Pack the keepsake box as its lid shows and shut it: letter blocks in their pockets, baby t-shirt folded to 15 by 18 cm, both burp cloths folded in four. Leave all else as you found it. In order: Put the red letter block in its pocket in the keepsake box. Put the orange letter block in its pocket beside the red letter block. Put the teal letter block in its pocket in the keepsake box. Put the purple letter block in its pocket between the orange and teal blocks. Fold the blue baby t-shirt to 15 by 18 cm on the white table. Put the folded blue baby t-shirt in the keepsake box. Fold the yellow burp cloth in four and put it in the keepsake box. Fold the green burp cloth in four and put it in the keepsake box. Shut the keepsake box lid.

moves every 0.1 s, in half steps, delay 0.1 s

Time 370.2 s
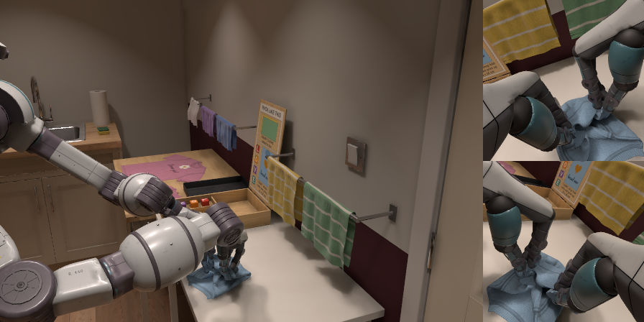C518 R486666516485598515548494587000t522547654i530564655m506562653e393622418 L469667531516598486416506446000t521452654i528435656m506437655e378646619

hold
hold
R501506502 L503506501
R503510503 L506510504
R506518504 L506518506
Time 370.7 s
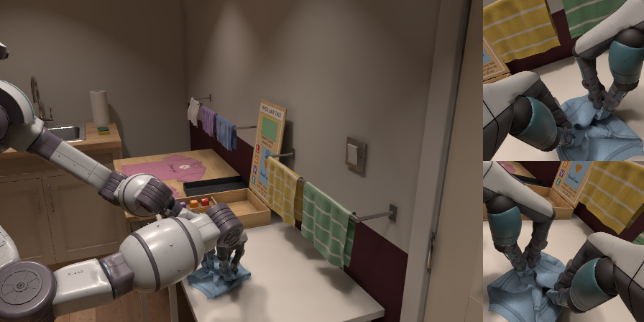C518 R486666516485598515548494587000t522547654i530564655m506562653e393622418 L469668531515598486416505446000t521452654i528435656m506437655e378647619

R506520506 L504520505
R501524504 L500524500
R497522497 L497522497
R495522493 L496522495
R495518493 L497518497
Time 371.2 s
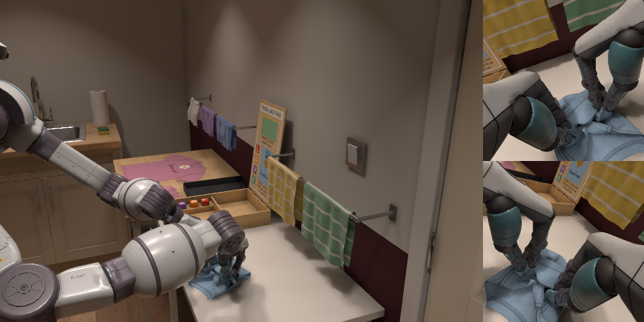C518 R487671517484598515548495587000t522547654i530564655m506562653e393624420 L469673531515598486416505446000t521453654i528435655m506437655e376648619

R497514497 L497514497
R497510499 L497510499
hold
hold
L502502499
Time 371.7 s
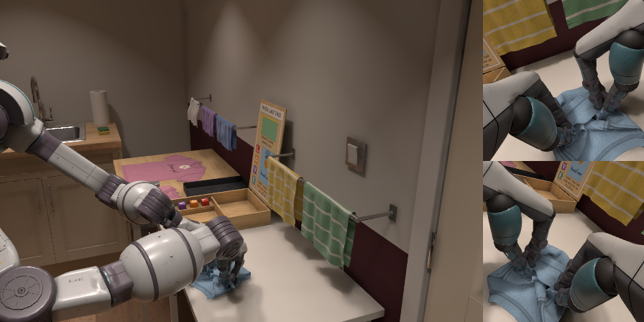C518 R486674516485598515548494587000t522547654i530564655m506562653e392625419 L468676531516598486416505446000t521453654i528435655m506437655e375650618

hold
Rt503531487 Lt504468487
R499498496t502521492i499487495m500500499 L497500497t503478491i501513494m500503497
R493494492t500501497i500507500m499512500 L493496492t501499497i502493500m500490499e504496499
R488494485t500487499i500517500m500516500 L488496485t500514499i501484499m500485499e505498496
R483496483t500483500i499518499m500515501e488490477 L485496482t500517500i501483500m500486500e501500491
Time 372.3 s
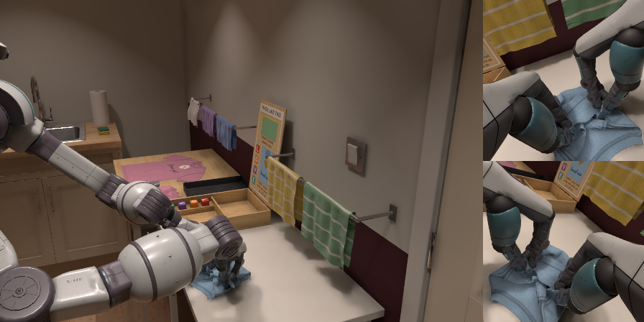C518 R485674514485598515548495587000t521548652i530568656m506568653e391625418 L468675530516598486416505446000t521452653i530431655m506432654e375650618

R483500481i499515499m500512502 L483500481t500516501i500484499m500484501e498506488
R485498480t500494500i500505499m500507501 L483498481t500506500i500490499m500487501e500504487
R481502483t500499500 L482502479t500501500i500497499m501490500
R481500481 L482500479t500499500i500502500
R482502479 L483502481i500504501m500499500
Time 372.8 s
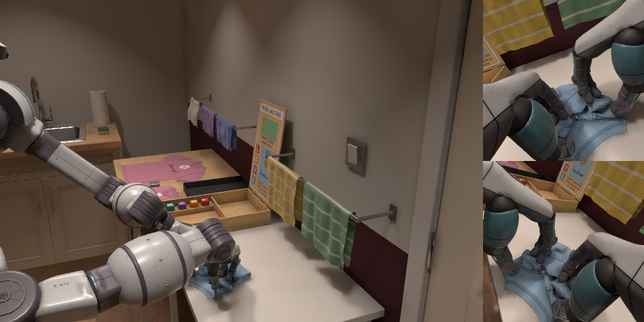C518 R480673510485598515548494587030t521532653i530584654m506583654e387624412 L463675525516598486416505446036t521468653i530413654m506411654e375650616

R483502481 L483504481m500502501
R483504481 L483504481m500504501
R483504481 L483504481m500505500
R483504481 L483504481m500505500
R485500480 L483502481
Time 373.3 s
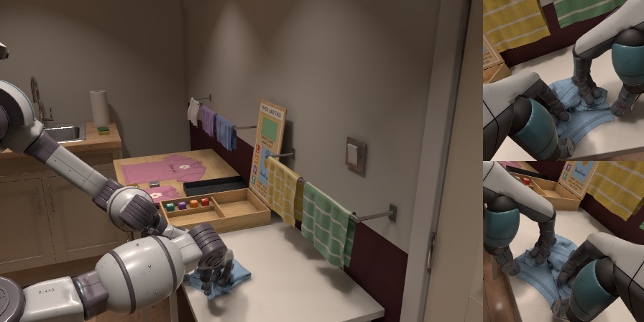C518 R476674505485598515548494587031t521532653i530583654m506583654e383623407 L459676520516598486416505446032t521467653i530416655m506414655e374652612

R485498480 L483498481
R485496482 L481496483e503500490
R486492479 L482492485e504498492
R487488481 L483488487e504498492
R494482487 L489482491
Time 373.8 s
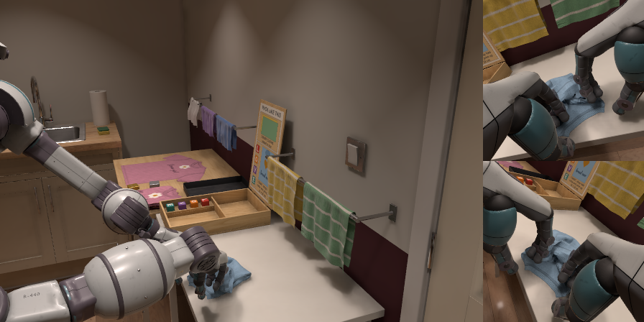C518 R472673499485598515548494587030t521532653i530583654m506583654e378622402 L454675515516598486416506446031t521468653i530416655m506417655e374653609

R500480494 L493478498
R506476500 L498476505
R509476501 L501478508
R510478503 L503480509
R507482502 L503482508
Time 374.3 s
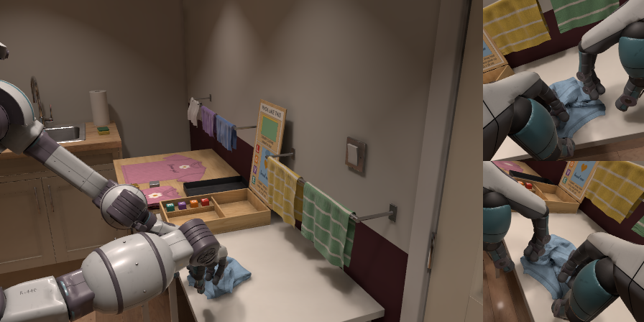C518 R472667498485598515548494587030t521532653i530583654m506583654e378619401 L452669515516598486416505446030t521468653i530417655m506417655e375652609

R504488501 L501486504
R504490501 L501490502
L501494502
hold
L500500500
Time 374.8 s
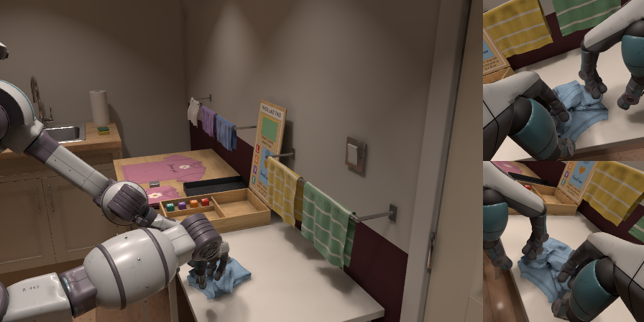C518 R473664498485598515548494587030t521532653i530583654m506583654e380619401 L453666516515598486416505446030t521468653i530417655m506417655e376651609

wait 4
L500498500
hold
hold
hold
R510498511498498501500t500497500i500503500m500504500 L510498509499500503500t500503500i500497500m500496500
R522494526496496499500t500495500i500505500m500505500 L522494520t500505500i500495500m500495500e507488514
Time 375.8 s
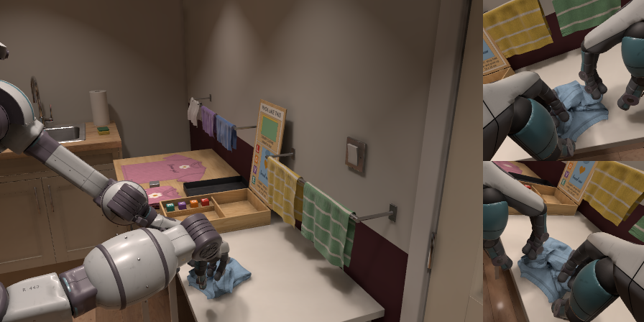C518 R473665498485598515548494587030t521532653i530583654m506583654e380619401 L453666516515598486416505446030t521468653i530417655m506417655e376651609

R534492543496494499500 L535490534499500504500e512482521
R542492553494492500500 L544488542499500504500e512482523
R545492556494492502500 L546490546498500507500e510482524
R547490556494492500500 L546490546e510482524
R547494556496494499500 L548492547498500505500e509482525
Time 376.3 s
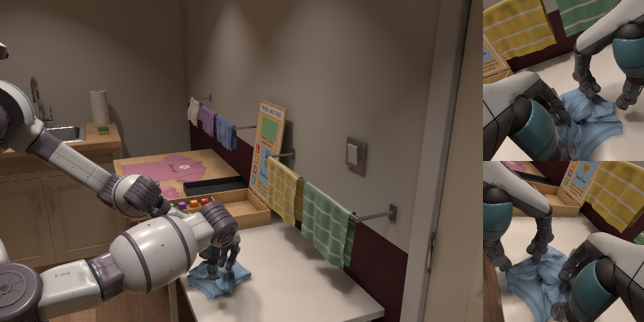C518 R482663509483598510543499590040t521528653i530588654m506588654e391619413 L461664525511598485416501446040t521472653i530412655m506412655e379647614

R543502557496496501500 L549500549498500505500e505486526
R543504557496498501500 L549504549497500503500e503488527
R543510557494500502500 L549508551496500501500e498490526
R543516557494500502500 L549514551494500502500e496492525
R540520554496500501500 L546520547e497494522
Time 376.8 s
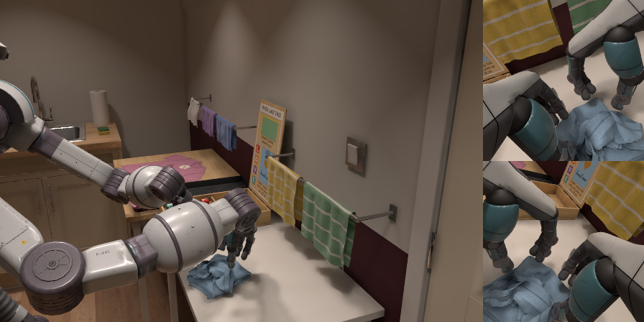C518 R493663522481598506540502592040t521528653i530588654m506588654e404618432 L473664536507598483416497446040t521472653i530412655m506412655e380644620

R529532541 L535532539498500501500
R522536526 L524536528
R515530514 L514530516
R508522510 L507524508
R503514503 L503512503
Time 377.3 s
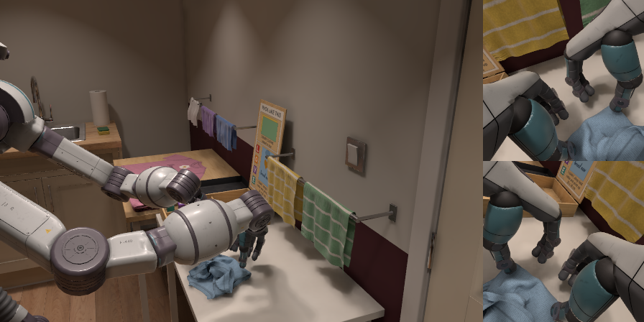C518 R501671533480598503540505592040t521528653i530588654m506588654e410619446 L483672546506598481416494446040t521472653i530412655m506412655e379644624

R501504502 L501504502
hold
hold
hold
R492500490 L492500488
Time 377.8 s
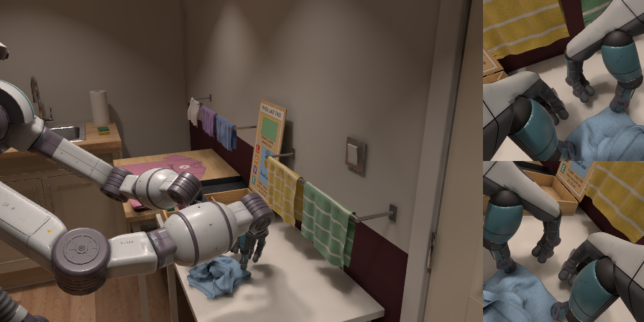C518 R502672534480598503540505591040t521528653i530588654m506588654e410619447 L483673547506598481416495446040t521472653i530412655m506412655e378644624

R483502481 L483502481
R482512479e488502472 L482512479
R488522485 L488522485
R495530493 L495530493
R497534499 L498532501
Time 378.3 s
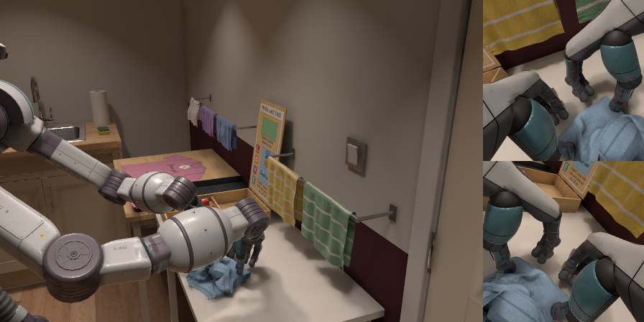C518 R498675530480598504540505591040t521528653i530588654m506588654e408620442 L480676543506598481416495446040t521472653i530412655m506412655e377646622

R500520500 L501522502e497502503
R500506500 L500508500
hold
hold
hold
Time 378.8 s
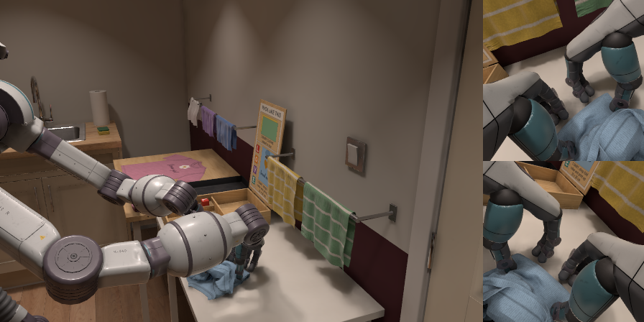C518 R498679530480598503540505591040t521528653i530588654m506588654e407622442 L480679543506598481416495446040t522472653i530412655m506412655e376647623

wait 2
R500502500
R500504500
L500506500
R500504500
R500506500 Lt499501501
Lt499502501
hold
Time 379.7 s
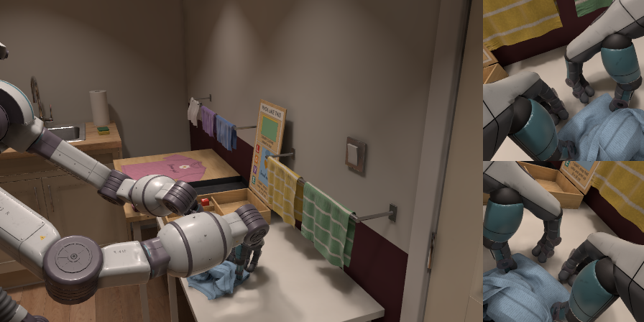C518 R498679530480598503540505591040t521528653i530588654m506588654e407622442 L479679543506598481416495446039t522472654i530412655m506412655e376647623

R500506500
hold
Rt500501500
Rm499501501 Lt498502500
R500508500
hold
Lt499503500
Rm500501501
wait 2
Rm500502501 Lt499502500
hold
L503504501500500500500
L503506501497500503500
R499506498 L503508501496500506500
Rm500502501 L503508501494500506500
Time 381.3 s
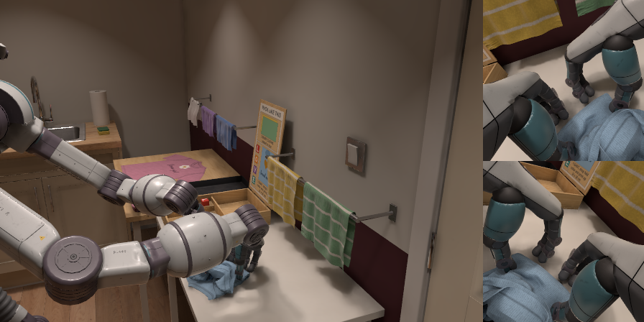C518 R498679530481598504540505591040t521528653i530588654m506588654e407622442 L480679543505598479416492446041t521473653i530412655m506412655e376647623

Rm500502501 L503508501493500505500
R500508500t499500500 L501506502
hold
Rt500499500
hold
hold
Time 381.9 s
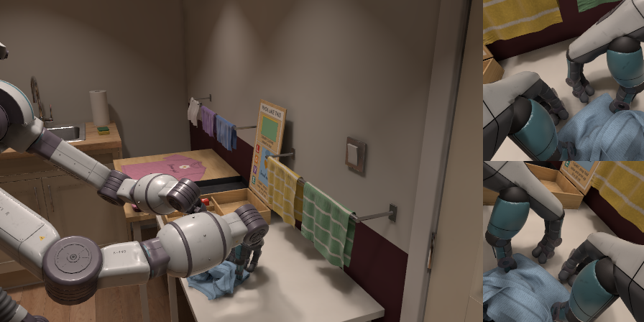C518 R498679530481598504540505591040t521528653i530588654m506588655e407622442 L480679543502597475416488447041t521473653i530412655m506412655e376647623

hold
Rt500503500i500498500m500497500 Lt500498500i500504500m500504500
R499508496t500505500i500496500m500495500 L497506499t500496500i500506500m500505500
R498508494m500495500 L497506497t500496500i500506500m500505500
R498506494t500504500i500496500m500495500 L495504498t500496500i500506500m500506500
R498506494t500504500i500496500m500495500 L495504498t500496500i500506500m500505500
R498506494t500504500i500496500m500495500 L497506497i500506500m499506500
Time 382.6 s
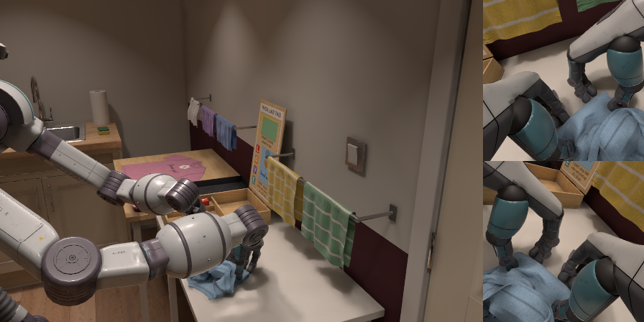C518 R498679529480598503540505591030t522532653i530584654m506582654e406622442 L479679543502597475416488447029t522468653i530419655m506419655e376647623

R498506494t500504500i500496500m500495500 L497506497t500497501i500506500m499506500
R498506494t500504500i500496500m500495500 L497506497t500497501i500506500m500506500
R498506494t500504500i500496500m500495500 L495506498t500496500i500507499m500506499
R498508494t500504500i500496500m500495500 L495508498t500494500i500507500m500506500
R498508494t500504500i500495500m500495500 L497508497t499494500i500506500m500505500
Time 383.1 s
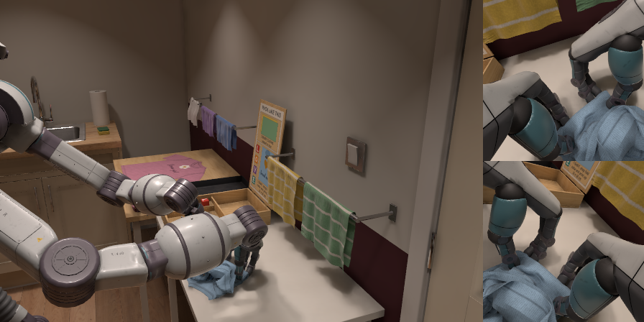C518 R497679528480598503540505591017t522538653i530578654m506574654e406622441 L478679542502597475416488447014t522463653i530428655m506428654e375648622

R498506494t500504500i500495500m500495500 L497506497t499495500i500507500m500505500
R498506494t500504500i500495500m500495500 L497506497t499494500i500508499m500506500
R498508494t500504500i500494500m500494500 L497508497t500493499i500509498m500506499
R500506494t499504500i500494500m500494500 L497508497t499498499i500505498m500507499
Rt499505500i500493499m500494499 L497506497t500488497i499511497m501505498
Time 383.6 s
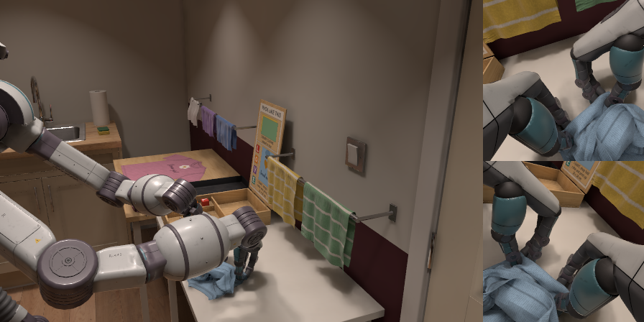C518 R497679527480598503540505591006t522543653i530572655m506567655e405622439 L477679541502597475416488447004t522459654i530434656m505435655e375648622

R501508497t499506500i500492499m500494499 L497506499t501477493i499517494m501507496
Rt499502499i499495499m500497499 Lt503467488i498523490m501509494
R501508497t500513496i499490497m501494497 Li498523490m501510494
R501506497t502524491i499483493m501490495 L500506500501500502500m501510495
R501506497t503533488i499478491m501487494
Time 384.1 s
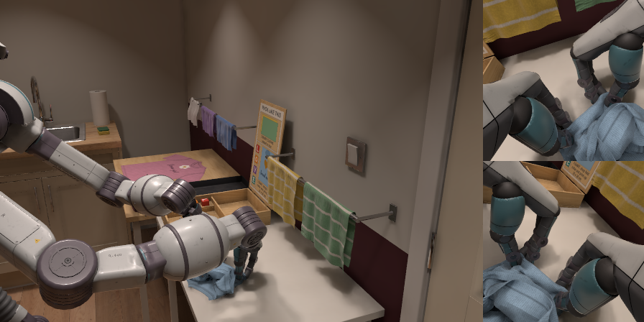C518 R496679527480598503540505591003t522543654i530568656m506565656e405622439 L476679541502597475416488447000t523457654i532436655m506437654e375648622

hold
hold
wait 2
Rm502487494
Rt502532487
Ri496479491
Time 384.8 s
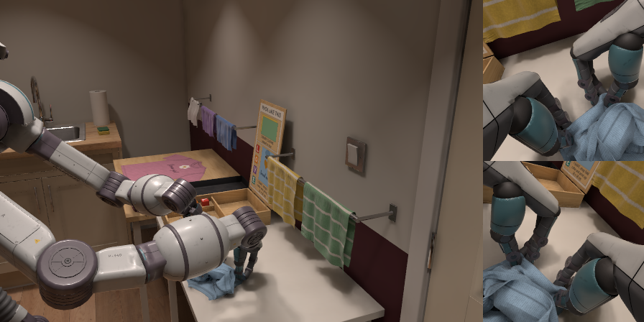C518 R496679527480598503540505591000t523544654i533567655m506563656e405622439 L476679541502597475416488447000t522457654i531436655m506437654e375648622

hold
hold
Ri494481491
hold
R501498497 L500498500503500497500
R499486498499500503500i492482492 L500488500505500496500
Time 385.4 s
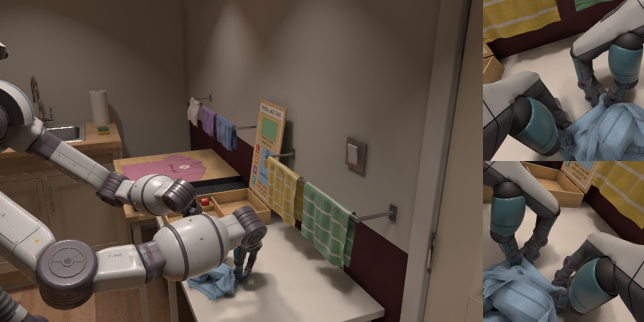C518 R497679527480598503540505591000t524544654i536565655m508563656e405622439 L476679541502597475416488447000t522457654i531436655m506437654e375648622

R500470500m499487493 L500474500507500495500
R500456500 L499460498506502494500
R497450497502502499500i501479491 L497452499506504494500
R496448495501504497500 L496450499505504496500
R496448495503504497500 L497450499503504497500e517478507
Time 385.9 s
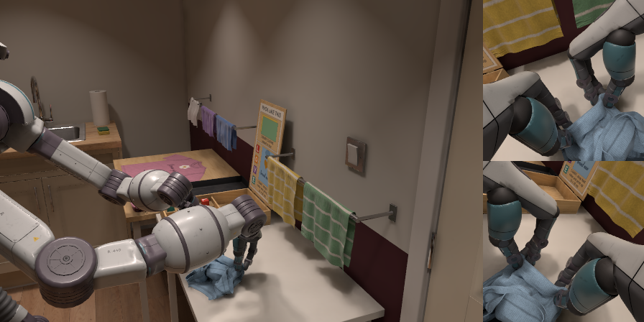C518 R496671527479598503541505591000t522545654i530566655m505562656e406620437 L476671541506598480415495447000t522457654i531436655m506437654e377646622

R497450499504504499500i490484493 L500452500504504499500e518476509
R498452501504504499500 L501454504504504499500e517478507
R499452503503504497500 L501452504503504497500e515480506
R499450503505506496500i499478490 L503450508503506497500
R499450503505508496500 L503452509505508496500
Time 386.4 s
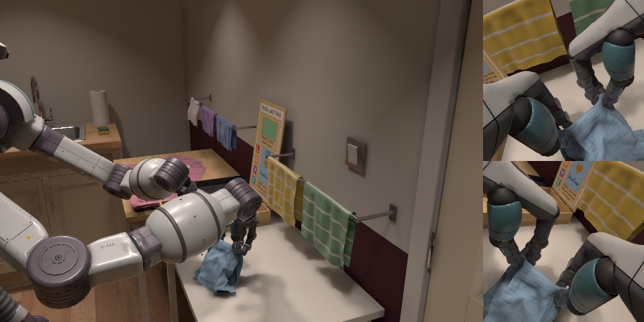C518 R495656527483598507545501589000t522546654i527567656m505561655e405616432 L477657541509598483413499451000t522457654i531436655m506437654e381641624

R501454504505510496500 L504452511505510496500
R502454506504510494500i504478491e499486484 L506454511505510496500
R503454508504510494500e500484483 L509454514504510494500
R503454508505510496500 L508454516504510494500
R503456508505510496500 L508454516505510496500e510472522
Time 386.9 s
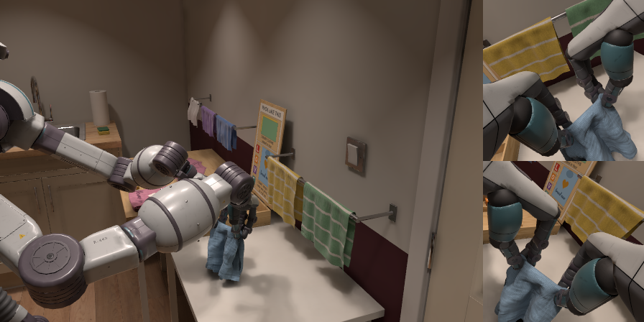C518 R495643529488598513552495585000t522546654i525567655m505561655e405613428 L479644544512598487409505458000t522457654i531436655m506437654e384635627

R503454509504510494500 L508454516503510497500i498523490e510470522
R502454512504512494500 L508454518502512495500
R500458513502514495500 L508460523502514495500
R500456513502516495500 L510456524504516494500t503469488
R499456515502516495500 L510456524504516494500
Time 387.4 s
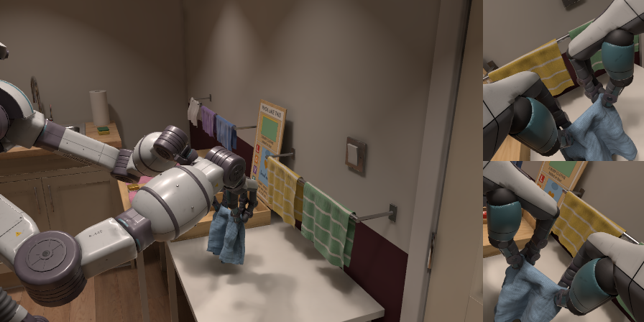C518 R496633531493598517560491580000t522546654i525567655m505561655e405610426 L481634549514598488406510467000t522456654i529435655m506437654e386629633

R499458515504516494500 L509458525503516497500
R500458517504514494500 L509458526502516495500
R499464515502514495500 L510462524502514495500
R498470513501512497500 L507468521503512497500e498478526
R499476509501510497500 L505476515501510497500e501480521
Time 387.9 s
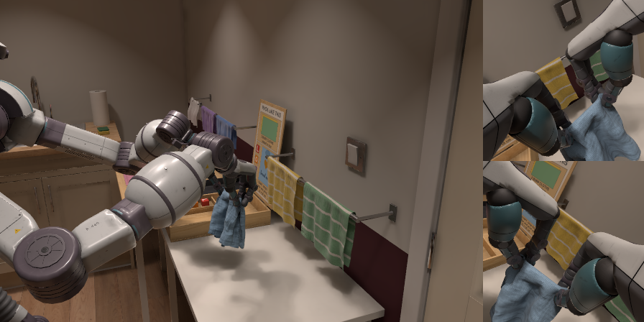C518 R496621536501598520571485569000t522546654i525567655m505561655e405608425 L484622555518598489403516483000t522456654i529435655m506437654e386623640

R500482506501506497500 L504482511501506497500
R501492502501504497500 L503492508
L501496504500502500500
R501500497
hold
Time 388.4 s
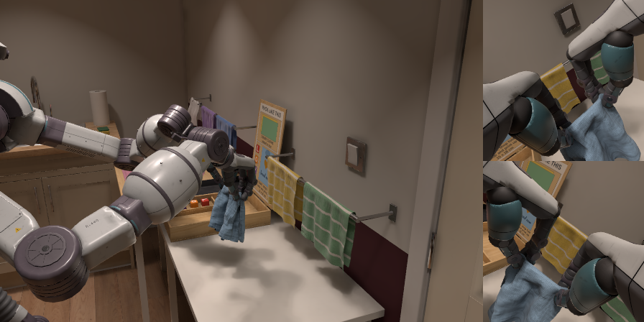C518 R496618537503598521573483566000t522546654i525567655m505561655e406607425 L484618557519598490402517487000t522456654i529435655m506437654e386620644

hold
hold
hold
hold
hold
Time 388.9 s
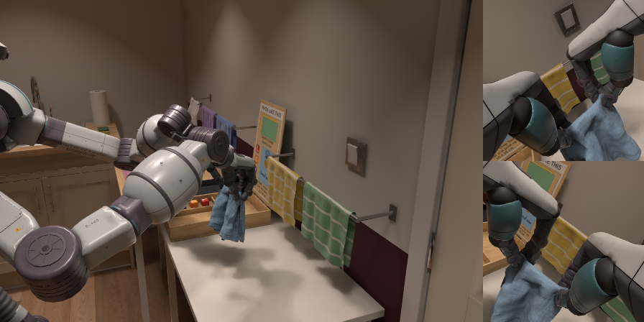C518 R496617537503598521573483566000t522546654i525567655m505561655e406607425 L484618557519598489402517487000t522456654i529435655m506437654e386620644

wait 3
R498500511 L498502513
R494498525 L495500527
R492498543500502500500 L492498543499502498500
R489496553499504498500e516498526 L491496554
R488496557e516498528 L491496560501502497500
R488492557501502497500e515500531 L491496558502504499500
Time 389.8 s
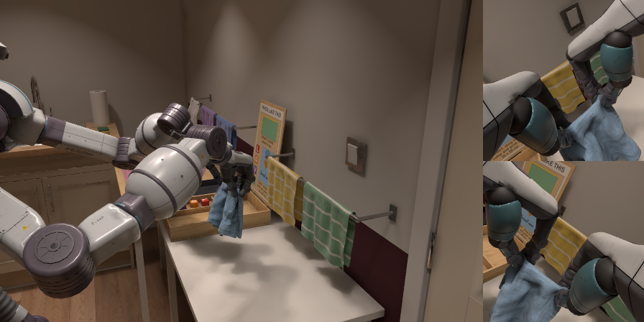C518 R495617544504598521574483565000t522546654i525567655m505561655e408608430 L483618563519598489402518488000t522456654i529435655m506437654e382620649

R487496555501502497500 L490498556
R489496555501504497500 L490496556499502498500
R489498555 L490498556501502497500
R490496556501502497500 L493496558501504497500e466490543
R492496556501502497500 L493496558e466486543
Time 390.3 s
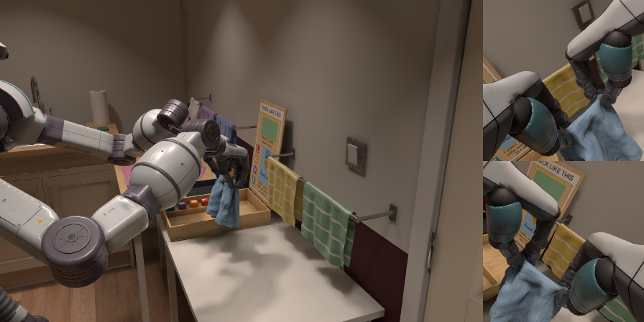C518 R491616559506597522575481563000t522546654i525567655m505561655e412608439 L481617578521597490402520490000t522456654i529435655m506438654e374619660

R490498556501502497500 L493498558500502500500
R491498554501504497500 L493500558502502499500
R492498556 L494498557501502497500
R494500555501502497500 L494498557501502497500
R494500555e512496540 L495500559501502497500
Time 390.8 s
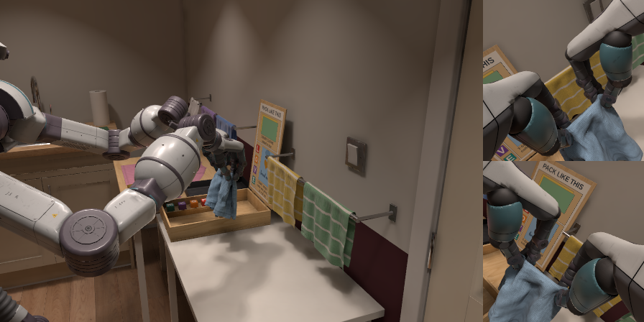C518 R489615575508597523576479561000t522546654i525567655m505561655e416609450 L479616595522597490403521493000t522456654i529435655m506438654e365617671

R494500555501502496500 L495500559
R494498557 L494500557499502498500
R496502556501502497500 L495502559501502497500
R498502556501502497500 L500500559501502497500
R502504554501502497500 L503502558501502497500
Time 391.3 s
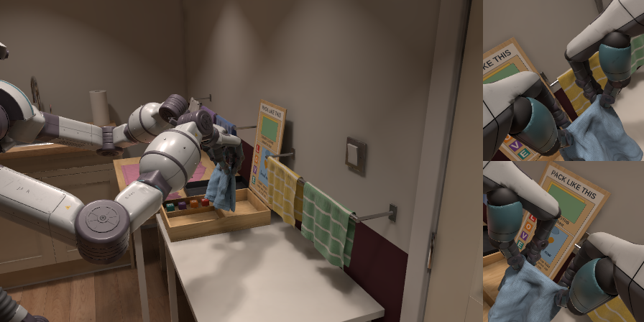C518 R487615590511597523577477560000t522546654i525567655m505561655e418609462 L478616610524597490403523495000t522456654i529435655m506438654e355615679

R506504555501502496500 L507504557501502497500e469486526
R510504554502502493500 L511506556502502493500
R514506552503502490500 L513506555503500490500
R518510551505500490500e502502537 L518510551505500490500
R523510549504500488500 L522510550505500490500
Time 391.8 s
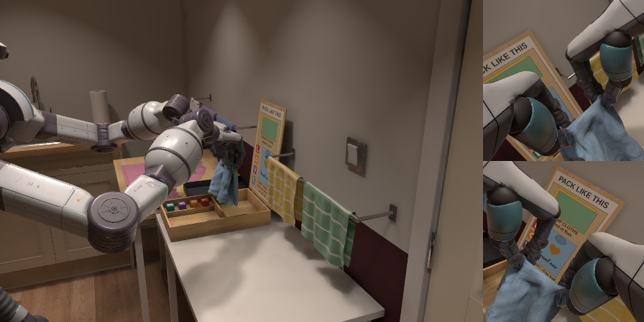C518 R489616605515596524576473559000t522546654i525567655m505561655e420610474 L480617625528596492404528496000t522456654i529435655m506438654e347612685

R528510545504500488500 L525512548504500488500
R528514545504500488500 L529514547502500489500
R532518542504500488500 L530518545504500488500
R533524539504500488500 L531522540504500488500
R534530531505500490500 L533530533503500490500
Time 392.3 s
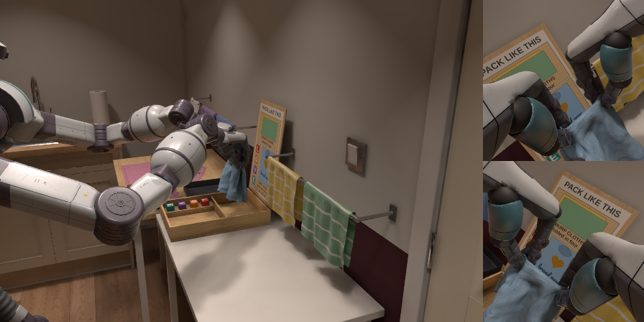C518 R496619616523593527573465558000t522546654i525567655m505561655e420611485 L486620636536593494407536497000t522456654i529435656m506438654e343614686

R533536522504502492500 L533534527502500493500
R532536514502502495500 L529536517502500495500
R527534510502500495500 L527534510502500495500
R520526504502500495500 L519526506
R513518502 L514518504501500497500
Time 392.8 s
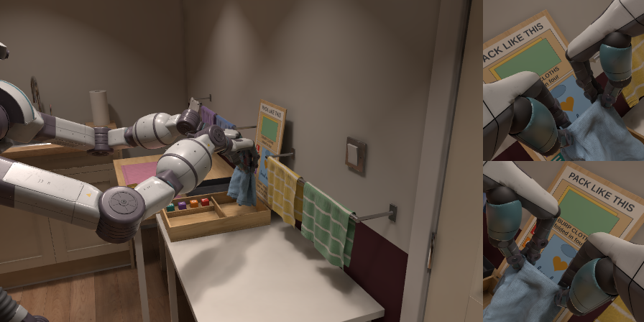C518 R505628624530591530571458557000t522546654i525567655m505561655e418614492 L495629644542591496409542498000t522456654i529435656m506437654e344617684

R508508499 L507508502501498497500
hold
R501500497499500498500
hold
hold
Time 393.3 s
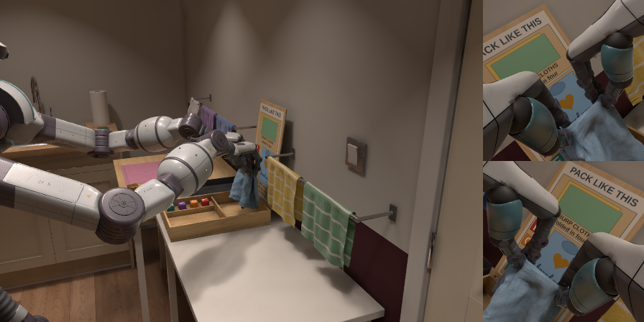C518 R507630625531590530570457557000t522546654i525567655m505561655e417615493 L497631645544590497410544498000t522456654i529435656m506437654e344619683

hold
hold
R499500498
hold
hold
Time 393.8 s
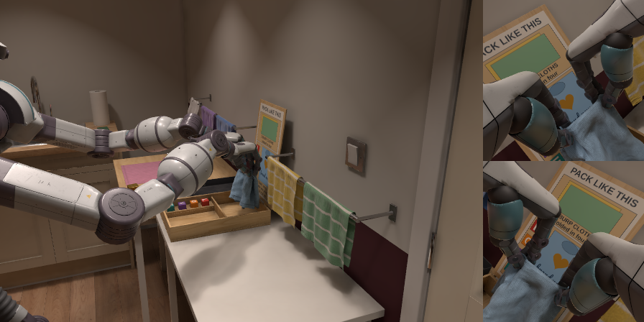C518 R507630625531590530570457557000t522546654i525567655m505561655e417615493 L497631645544590497410544498000t522456654i529435656m506437654e344619683

hold
hold
hold
hold
hold
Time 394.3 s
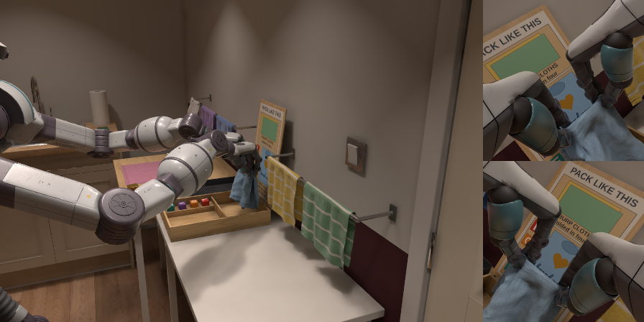C518 R507630624531590530570457557000t522546654i525567655m505561655e417615493 L497631644544590497410544498000t522456654i529435656m506437654e344619683

hold
hold
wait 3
R499510498e501500496 L497508499
R499520496 L497518497e494500502
R497530492 L496532495
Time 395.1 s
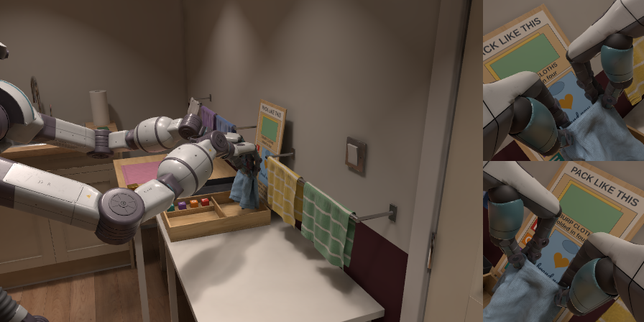C518 R506631624531590530570457557000t522546654i525567655m505561655e417615493 L497632644544590497410544498000t522456654i529435656m506437654e344619683

R495536493 L494536496
R491542493 L491542493
R489540491 L489538493
R486536490 L487538492
R483538489 L483536493
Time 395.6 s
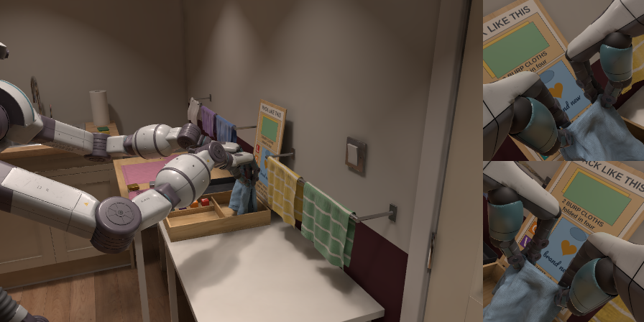C518 R504641623531590530570457557000t522546654i525567655m505561655e415620490 L495642642544590497410544498000t522456654i529435656m506437654e341623682

R482534489 L480534492
R478534491 L478532493
R476530491e489522481 L476532491
R473530488e490522478 L473528490
R470526487e488524479 L471526489
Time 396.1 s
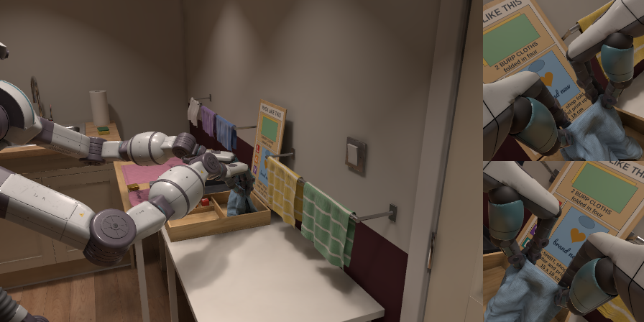C518 R499650620532590530570456557000t522546654i525567655m505561655e412627487 L489651640544590497410544498000t522456654i529435656m506437654e336627682

R470524487e485524480 L468524488
R468520488e485522480 L466522488
R466520488e485522480 L464520489
R466518487e484522478 L464518489
R464518487e484522478 L466518488
